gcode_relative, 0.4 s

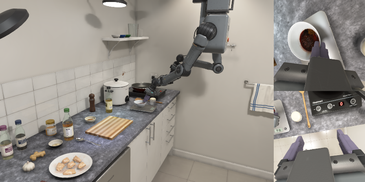R 397 -200 267, 41 0 -91, 0 -100 0, 94. L 554 64 66, 42 22 -88, -46 -78 -42, 5. Base. Camera -180 1817 708, 41 -87 -28, -90 -43 1

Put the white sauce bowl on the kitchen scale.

T2 G91 G1 X0.4 Y0.3 Z-2.7 A0.0 B0.0 C0.0 S0.3
